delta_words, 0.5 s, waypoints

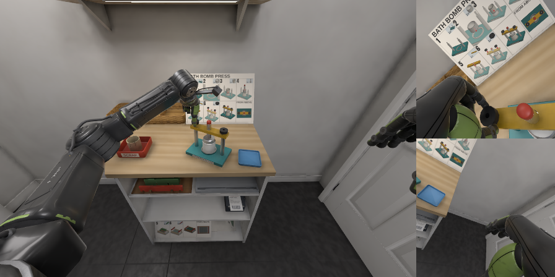R 333 194 192, 0 100 0, 30 0 95, 96, tips 15 -12 123, 21 106 124, 4 106 125, -13 107 122, -28 104 102. L -57 335 578, -2 100 3, -3 3 -100, 16, tips 16 -24 124, 15 -67 125, 6 -45 63, -10 -42 56, -22 -42 51. Camera 497, 0 60 80, 100 0 0

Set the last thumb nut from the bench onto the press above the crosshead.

R right 0 tipaway 0 L right 1 cw 8 close 14t500499500i500502500m500500500r500501501l501500500
